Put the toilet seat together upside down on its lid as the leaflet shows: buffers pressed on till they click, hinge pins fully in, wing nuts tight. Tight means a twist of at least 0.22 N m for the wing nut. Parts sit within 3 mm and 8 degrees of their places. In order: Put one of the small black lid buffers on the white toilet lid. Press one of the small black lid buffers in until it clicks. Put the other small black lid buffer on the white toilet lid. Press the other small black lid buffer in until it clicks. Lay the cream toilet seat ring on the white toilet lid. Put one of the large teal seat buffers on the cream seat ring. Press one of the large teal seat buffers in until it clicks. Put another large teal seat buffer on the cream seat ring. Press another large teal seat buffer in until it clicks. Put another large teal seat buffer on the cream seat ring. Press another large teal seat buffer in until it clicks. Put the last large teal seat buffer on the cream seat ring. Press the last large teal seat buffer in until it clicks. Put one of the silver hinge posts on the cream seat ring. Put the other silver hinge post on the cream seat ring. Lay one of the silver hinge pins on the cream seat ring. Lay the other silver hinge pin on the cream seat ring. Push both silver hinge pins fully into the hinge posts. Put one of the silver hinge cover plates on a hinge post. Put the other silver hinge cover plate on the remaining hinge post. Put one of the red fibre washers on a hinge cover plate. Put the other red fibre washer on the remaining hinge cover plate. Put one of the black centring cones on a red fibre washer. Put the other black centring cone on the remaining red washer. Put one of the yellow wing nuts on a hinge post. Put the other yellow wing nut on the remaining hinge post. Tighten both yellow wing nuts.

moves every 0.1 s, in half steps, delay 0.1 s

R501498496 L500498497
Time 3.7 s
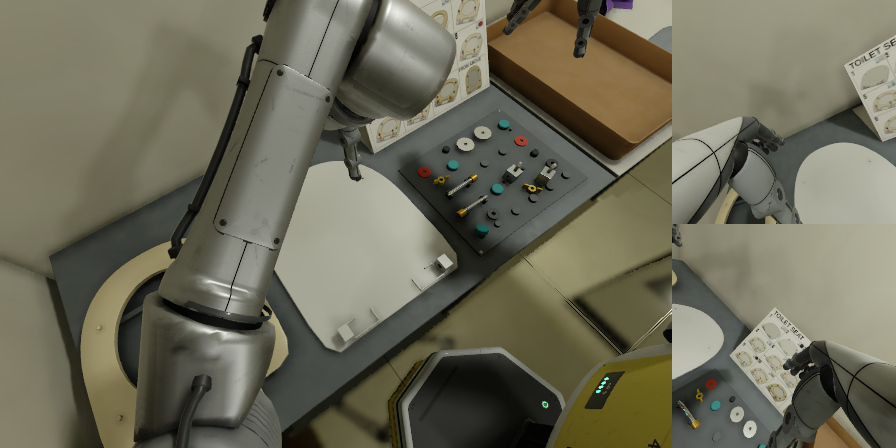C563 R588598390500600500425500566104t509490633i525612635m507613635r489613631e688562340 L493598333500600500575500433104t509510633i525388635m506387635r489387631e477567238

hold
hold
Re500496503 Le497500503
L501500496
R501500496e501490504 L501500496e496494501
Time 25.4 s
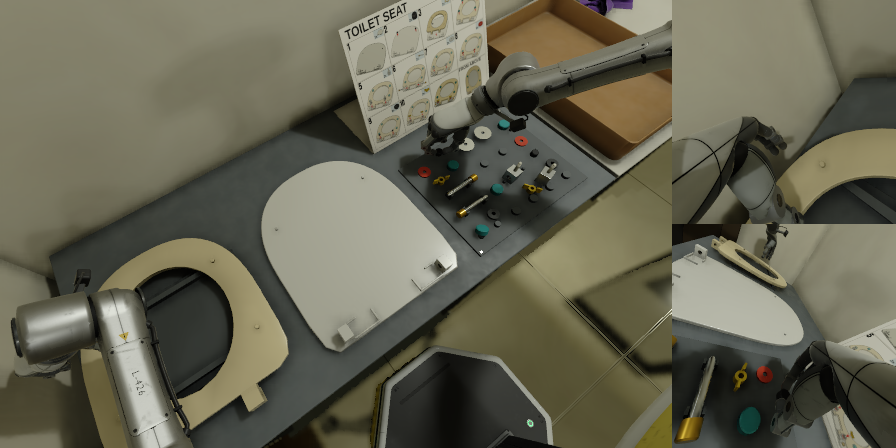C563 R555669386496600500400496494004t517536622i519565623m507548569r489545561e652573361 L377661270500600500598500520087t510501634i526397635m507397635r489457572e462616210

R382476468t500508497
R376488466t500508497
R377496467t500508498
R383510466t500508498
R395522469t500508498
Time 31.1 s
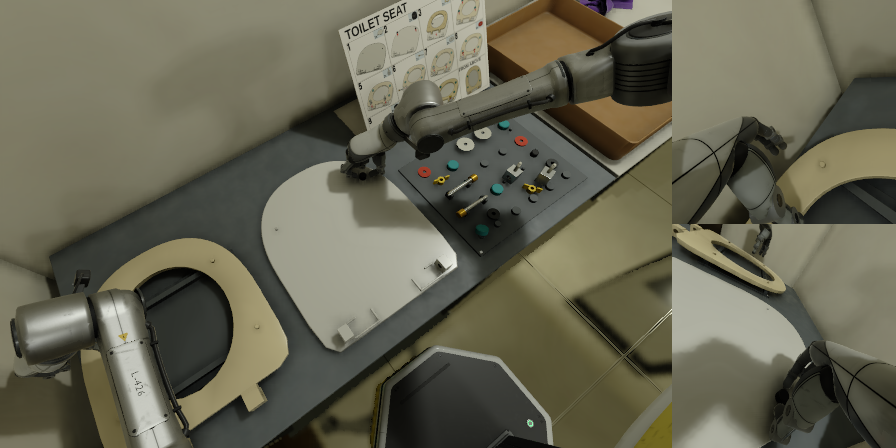C563 R510674374497600499400497494014t516530622i518572623m507547580r489544571e614587358 L376661270500600500598500520087t510501634i526397635m507397635r489457572e462616210

R475482497
R472498498
R487510498
R500516500
R504516498
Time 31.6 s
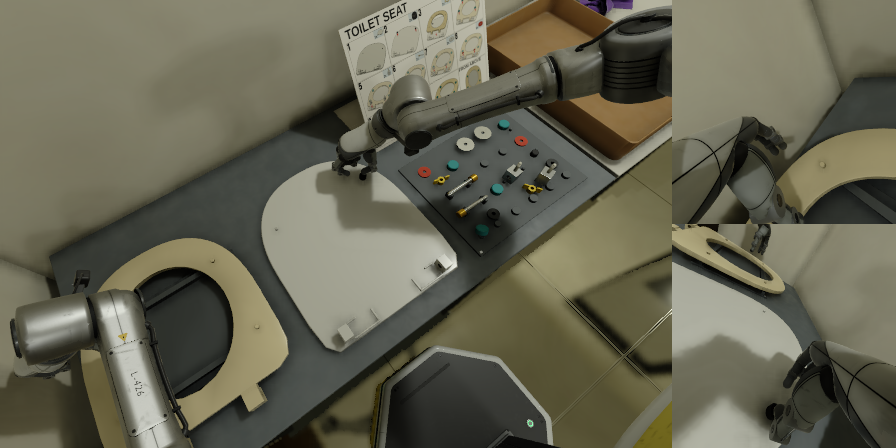C563 R505673374500600500400500494014t516530622i518572623m507547580r489544571e608585358 L376661270500600500598500520087t510501634i526397635m507397635r489457572e462616210

R504518498
R504522498
R504522498
hold
hold
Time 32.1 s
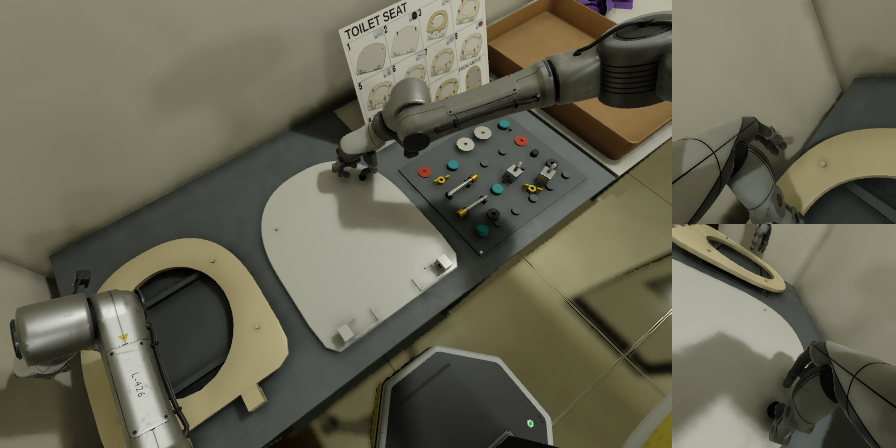C563 R506674374500600500400500494014t516530619i518572623m507547580r489544571e607586358 L377661270500600500598500520087t510501634i526397635m507397635r489457572e462616210

Rt500500504
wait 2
R504502498t500500505
R504486498
R504474498t499499504
R504468498
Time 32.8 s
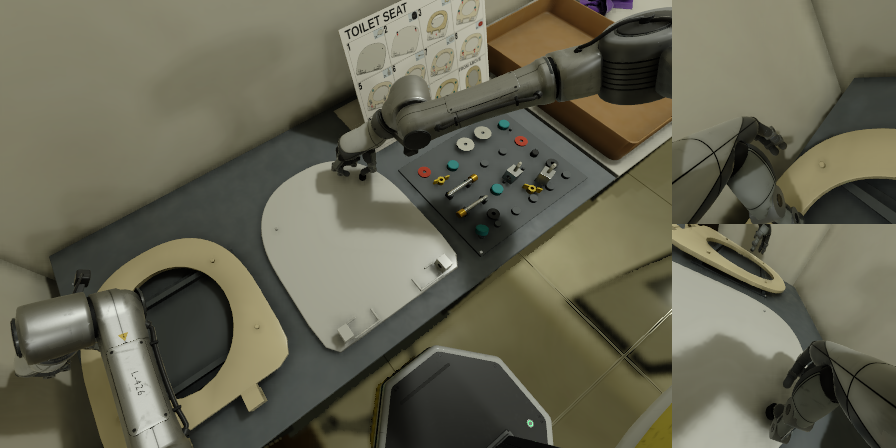C563 R505672374500600500400500494014t516530625i518572623m507547580r489544571e609585359 L376662270500600500598500520087t510501634i526397635m507397635r489457572e462616210

R505474496t500500498
Rm500500501
hold
Rt500500499
hold
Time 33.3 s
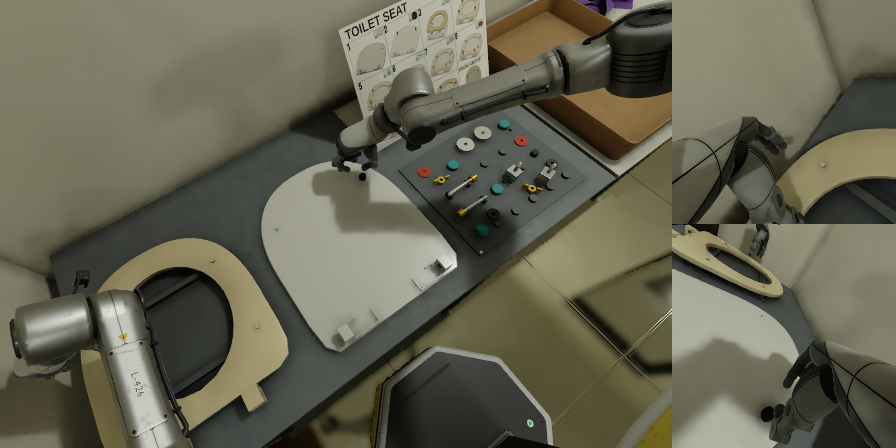C563 R506669374500600500400500494013t516530622i518572623m507547580r489544571e610583359 L376661270500600500598500520087t510501634i526397635m507397635r489457572e462616209

R501498498e500520490
Re505544479
Re506558470
Re502560465
Re498558464
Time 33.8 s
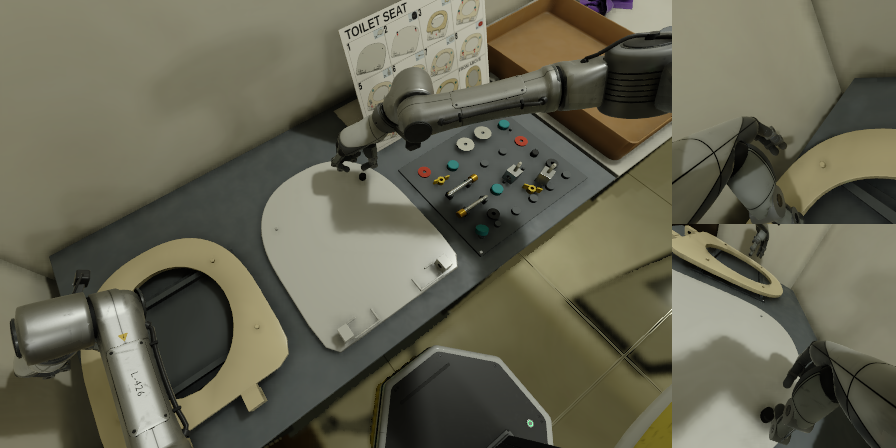C563 R506668374499600499400499494013t516530622i518572623m507547580r489544571e612594354 L376661270500600500598500520087t510501634i526397635m507397635r489457572e462616209

Re493556461
Re488556458
R504500498e488540468
Re490516486
hold
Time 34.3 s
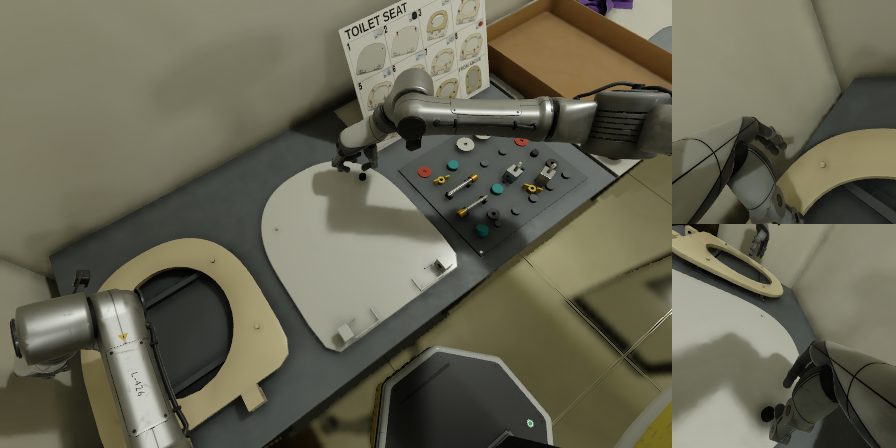C563 R506669374499600499400499494013t516530622i518572623m507547580r489544571e612606346 L376661270500600500598500520087t510501634i526397635m507397635r489457572e462616209

hold
R510478500
R523460501500502500500
R563464507500504500500
R605478513500506500500t500499500i500501500
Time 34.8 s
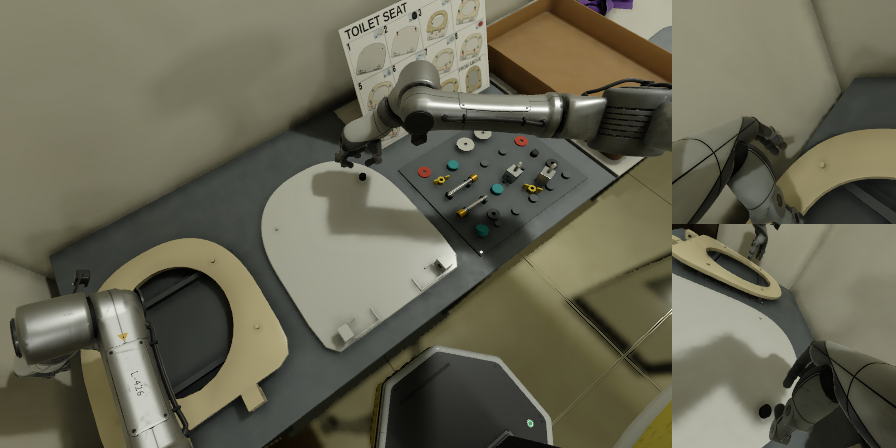C563 R512663375500600500400500495013t516530622i518572623m507547580r489544571e620605347 L376662270500600500598500520087t510501634i526397635m507397635r489457572e462616210

R625484515499508502500
R630486516499508502500
R627486516498508499500
R625486515498508499500
R628488515497508501500
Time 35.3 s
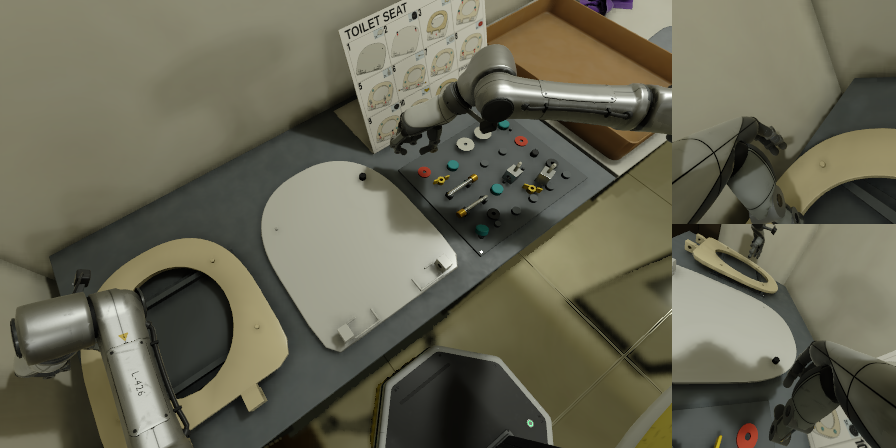C563 R546659379499600501400499503015t516529622i518573623m507547580r489544571e652602345 L377661270500600500598500520087t510501634i526397635m507397635r489457572e462616210

R630490516497508501500
R630494516500508500500
R627502516500508500500
R627508516498508499500
R628510515498508499500
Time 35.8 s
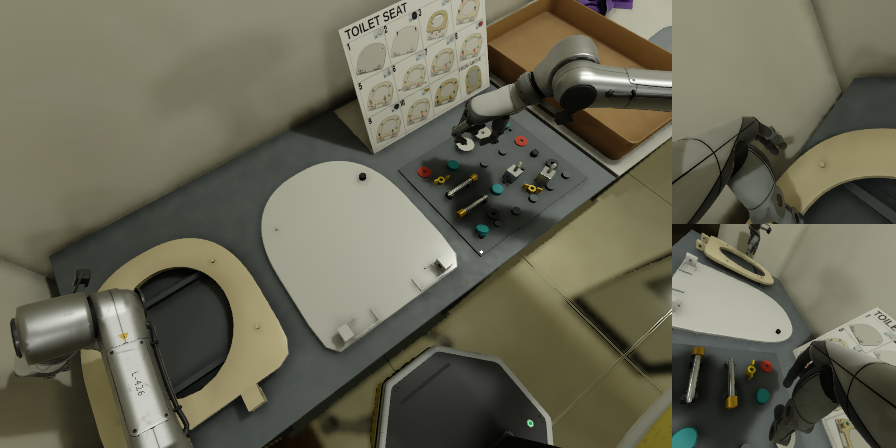C563 R581658384498600501401498511015t516529622i518573623m507547580r489544571e681591338 L377661270500600500598500520087t510501634i526397635m507397635r489457572e462616210

R626510514500508500500
R625510515500508500500
R622508516500508500500
R615510513500508500500
R584514509
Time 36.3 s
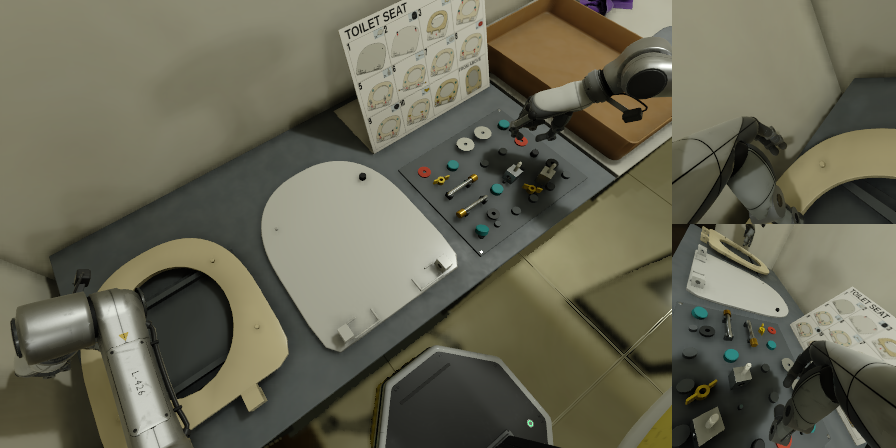C563 R614661388497600501402497519015t516529622i518573623m507547580r489544571e698576329 L377661270500600500598500520087t510501634i526397635m507397635r489457572e462616210

R550516505498502499500
R522510503498502499500
hold
hold
hold
hold
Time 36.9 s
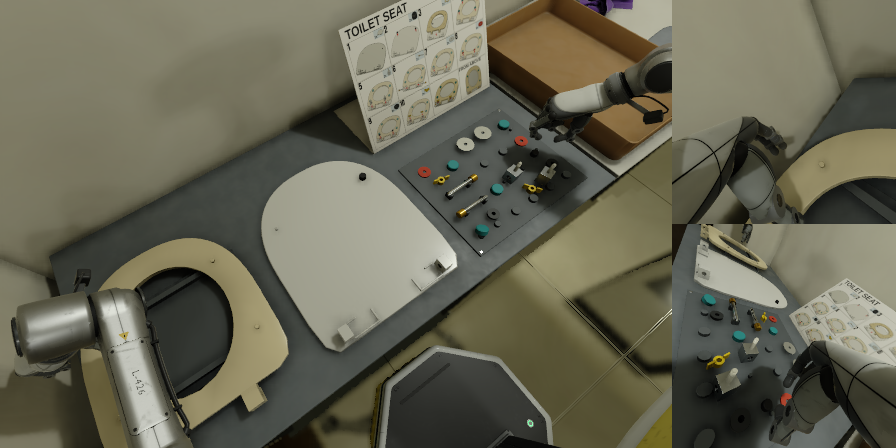C563 R621664389497600501402497520015t516529622i518573623m507547580r489544571e700575327 L377661270500600500598500520087t510501634i526397635m507397635r489457572e462616210

hold
hold
R498498496
hold
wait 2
R498522499
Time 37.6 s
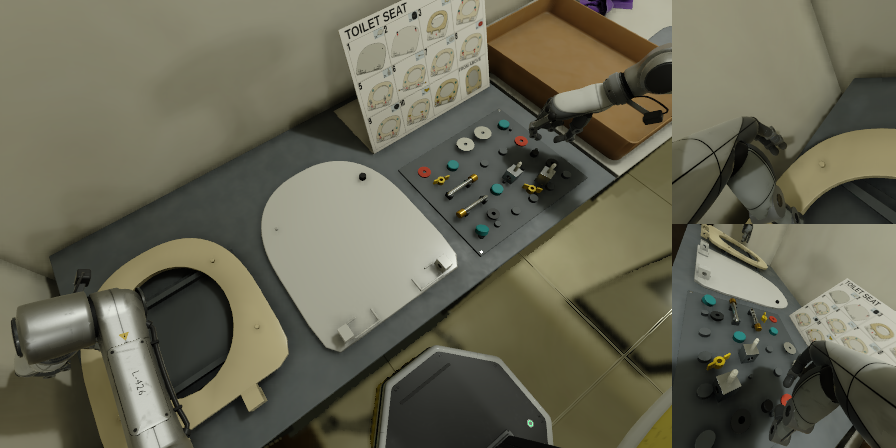C563 R621664389497600500402497520015t516529622i518573623m507547580r489544571e700575327 L377661270500600500598500520087t510501634i526397635m507397635r489457572e462616210

R496544499
R496552499
R497548498
R498538496
R499524497
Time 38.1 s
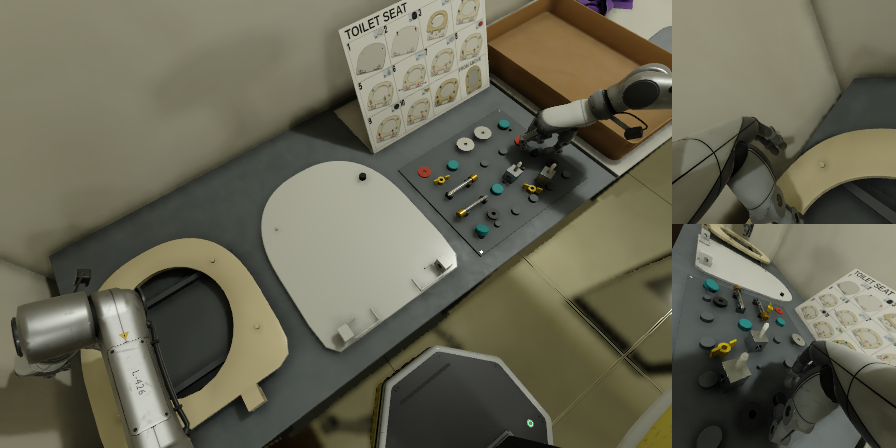C563 R620676389497600500402497520015t516529622i518573623m507547580r489544571e696585327 L377661270500600500598500520087t510501634i526397635m507397635r489457572e462616210

R501510498
hold
Ri500500501
Rt500501501i500499501
Rt500504501i500496501
Ri500496500
Rt501505500i501495500
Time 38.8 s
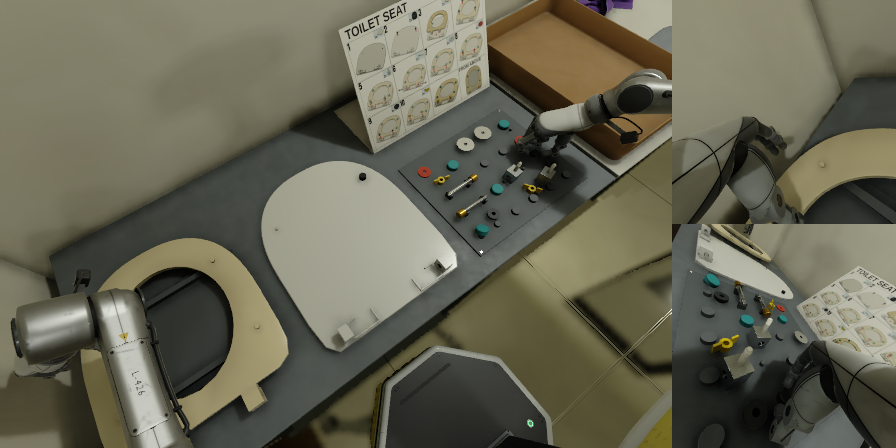C563 R620677389497600501402497520012t516531622i518570624m507547580r489544571e695586327 L377661270500600500598500520087t510501634i526397635m507397635r489457572e462616210

Rt501505500i501495500
Rt501505500
Rt500501500i500499500
Rt500502499i500497499m500500499
Rt500506498i500494497m500500497r500500497
